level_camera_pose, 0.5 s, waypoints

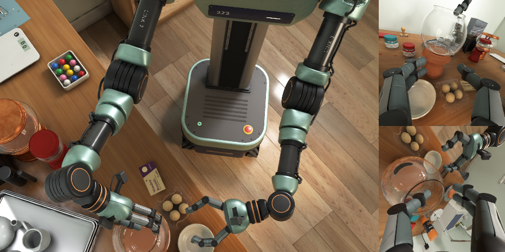R -107 893 76, 57 77 -28, 80 -60 -2, 42, tips 0 -30 145, 12 29 146, -12 29 146. L 9 1011 89, -97 19 -18, -22 -20 95, 60, tips 0 39 146, 12 -38 147, -12 -38 146. Camera 1162, 0 94 35, 100 0 0
R473723269557577472580440498042t500500500i500500500m500500500 L502753272403519482478480595060t500500500i500500500m500500500

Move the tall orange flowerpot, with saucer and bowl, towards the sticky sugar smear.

R462724285551572453586452519044i500501500m500501500 L520750276403518482479480596060
